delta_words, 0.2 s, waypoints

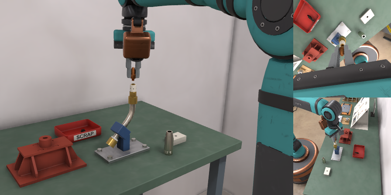R -33 183 847, 0 100 0, 99 0 12, 13. Camera 1222, 1 29 96, 100 -3 0

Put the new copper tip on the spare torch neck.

R right 1 down 2 close 13
